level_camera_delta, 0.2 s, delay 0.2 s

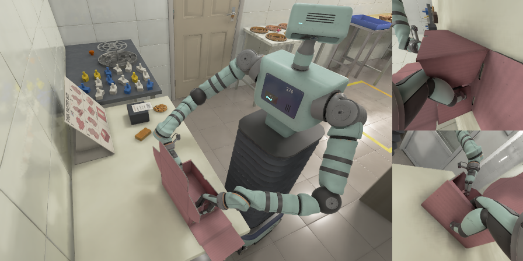R -51 837 635, 6 98 -19, 51 -19 -84, 4, tips 13 34 102, 17 51 105, 3 52 104. L 47 843 442, -58 71 -40, 58 0 -82, 0, tips 13 -31 104, 17 -41 104, 6 -40 105. Base. Camera 871, 3 67 74, 100 -5 0

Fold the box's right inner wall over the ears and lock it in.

R499509499505501501496t501508497i500489496m501494498 L499508497498500502500t503471485i498516491m498509494 B500500500
